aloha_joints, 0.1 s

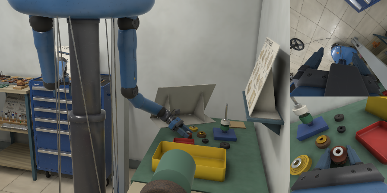R joints 53 -5 66 -69 -63 -70, 128 -584 840, -52 -69 -50, -80 60 0, 51. L joints -2 15 93 0 -108 2, 523 199 999, 0 0 -100, 0 -100 0, 94. Torso joints 838. Base. Camera -1531 -89 1568, 95 -13 -28, -13 -99 2
[-0.037, 0.261, 1.617, 0.000, -1.879, 0.037, 1.00, 0.920, -0.079, 1.149, -1.197, -1.104, -1.229, 0.54, 0.838, 0.000, 0.000, 0.000]

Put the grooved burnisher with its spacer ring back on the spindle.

[-0.037, 0.261, 1.618, 0.000, -1.879, 0.037, 1.00, 0.919, -0.100, 1.211, -1.178, -1.120, -1.272, 0.46, 0.838, 0.000, 0.000, 0.000]
